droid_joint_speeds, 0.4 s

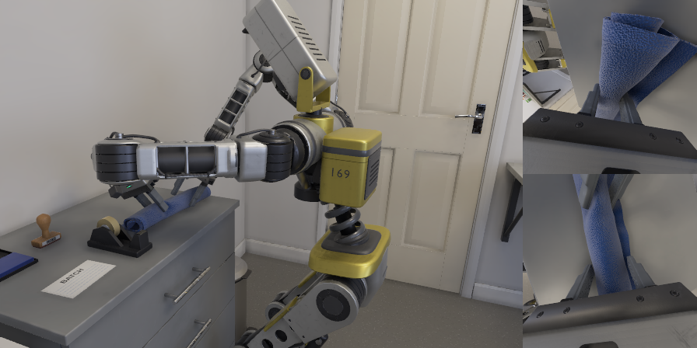R joints 130 -2 -139 110 -94 13 17, 421 69 36, 30 43 -85, 94 4 35, 60. L joints 93 49 -101 88 -53 83 -48, 420 180 36, -35 -43 -83, 91 4 -41, 33. Torso joints 312. Base. Camera -301 916 437, 45 -85 -28, -88 -48 2

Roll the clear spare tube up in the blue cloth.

[-0.32, 0.27, 0.33, 0.24, -1.33, 0.73, 0.84, 0.45, -0.10, -0.19, 0.00, -0.38, 0.23, 0.32, -0.05, 0.76, 0.005, 0.000, 0.000, 0.000]
